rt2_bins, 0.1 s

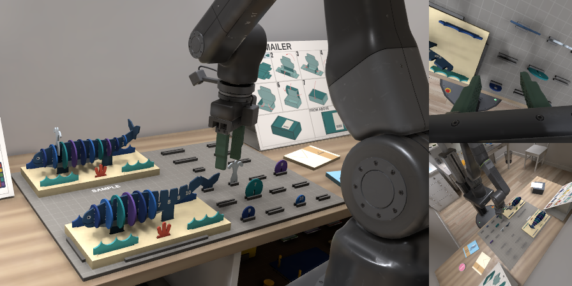R 458 -117 117, 0 0 -100, 32 -95 0, 55. Base. Camera -161 562 487, 65 -67 -35, -69 -72 9

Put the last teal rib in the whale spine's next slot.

0 127 117 125 128 128 113 128 128 128 128
